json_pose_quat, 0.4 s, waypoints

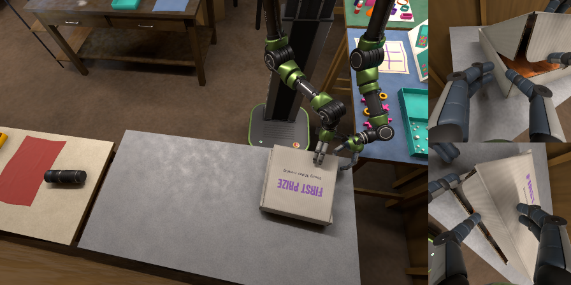R 573 95 937, 64 -7 -76, 69 -38 61, 63, tips 0 -42 145, 12 37 147, -12 41 146. L 571 198 879, 83 -48 -30, -50 -87 1, 20, tips 0 19 146, 12 -17 147, -12 -18 146. Base. Camera 1068 -212 1943, -45 -15 -88, -15 98 -9
{"right": {"position": [0.573, 0.095, 0.937], "rotation": [0.217, 0.787, 0.513, 0.266], "gripper": 0.063, "thumb": [0.000, -0.042, 0.145], "index": [0.012, 0.037, 0.147], "middle": [-0.012, 0.041, 0.146]}, "left": {"position": [0.571, 0.198, 0.879], "rotation": [0.158, 0.778, -0.206, 0.572], "gripper": 0.020, "thumb": [0.000, 0.019, 0.146], "index": [0.012, -0.017, 0.147], "middle": [-0.012, -0.018, 0.146]}, "base": [0.000, 0.000, 0.000]}

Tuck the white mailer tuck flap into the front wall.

{"right": {"position": [0.572, 0.097, 0.929], "rotation": [0.198, 0.795, 0.518, 0.246], "gripper": 0.048, "thumb": [0.000, -0.036, 0.145], "index": [0.012, 0.036, 0.147], "middle": [-0.012, 0.035, 0.147]}, "left": {"position": [0.571, 0.198, 0.873], "rotation": [0.153, 0.781, -0.208, 0.568], "gripper": 0.018, "thumb": [0.000, 0.017, 0.145], "index": [0.012, -0.018, 0.147]}}
